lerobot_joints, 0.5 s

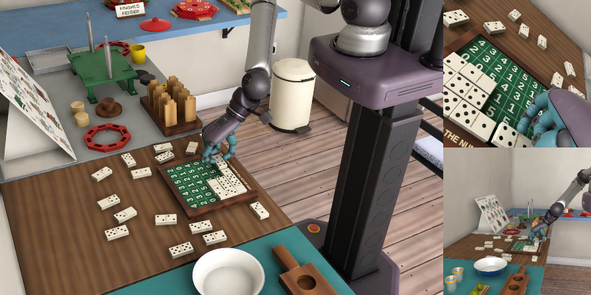R joints 80 94 46 124 13 -44 -96, 401 -84 25, 0 0 -100, 100 2 0, 11, tips 18 29 107, 18 64 108, 6 45 63, -10 42 56, -22 42 51. Torso joints 811. Base. Camera 910 896 869, -38 -72 -58, -89 45 3
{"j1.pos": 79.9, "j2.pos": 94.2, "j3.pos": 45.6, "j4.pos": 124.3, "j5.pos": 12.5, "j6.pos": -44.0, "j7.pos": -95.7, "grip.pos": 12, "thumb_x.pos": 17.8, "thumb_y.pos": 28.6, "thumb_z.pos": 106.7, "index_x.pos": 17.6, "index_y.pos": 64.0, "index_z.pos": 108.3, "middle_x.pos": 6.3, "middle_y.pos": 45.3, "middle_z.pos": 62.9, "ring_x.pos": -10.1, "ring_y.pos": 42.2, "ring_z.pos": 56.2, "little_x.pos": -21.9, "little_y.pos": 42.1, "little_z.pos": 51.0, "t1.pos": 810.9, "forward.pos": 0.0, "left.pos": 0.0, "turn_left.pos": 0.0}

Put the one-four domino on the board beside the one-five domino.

{"j1.pos": 79.9, "j2.pos": 95.9, "j3.pos": 44.5, "j4.pos": 123.5, "j5.pos": 10.6, "j6.pos": -44.4, "j7.pos": -95.2, "grip.pos": 8, "thumb_x.pos": 17.8, "thumb_y.pos": 29.5, "thumb_z.pos": 105.7, "index_x.pos": 18.6, "index_y.pos": 62.0, "index_z.pos": 107.3, "middle_x.pos": 6.3, "middle_y.pos": 44.6, "middle_z.pos": 62.5, "ring_x.pos": -10.6, "ring_y.pos": 41.7, "ring_z.pos": 56.7, "little_x.pos": -21.6, "little_y.pos": 42.2, "little_z.pos": 51.1, "t1.pos": 810.9, "forward.pos": -0.1, "left.pos": 0.0, "turn_left.pos": 0.0}
